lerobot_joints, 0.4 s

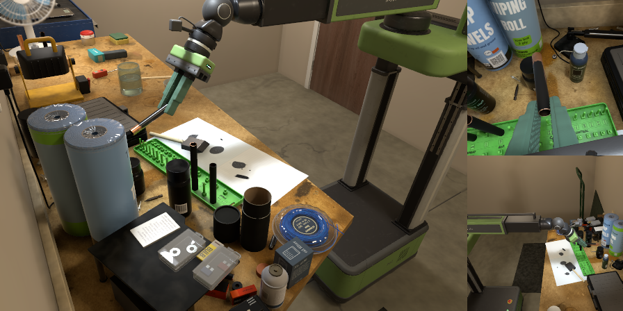R joints 3 182 13 -52 158, 910 -3 173, 62 14 -77, 25 -97 2, 15. Torso joints 769. Camera 1192 719 572, -45 -68 -57, -85 53 3
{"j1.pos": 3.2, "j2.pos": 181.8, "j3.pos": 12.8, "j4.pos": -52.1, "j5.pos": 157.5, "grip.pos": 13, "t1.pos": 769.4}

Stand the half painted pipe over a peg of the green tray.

{"j1.pos": 1.8, "j2.pos": 220.1, "j3.pos": 10.5, "j4.pos": -57.1, "j5.pos": 132.6, "grip.pos": 0, "t1.pos": 770.3}
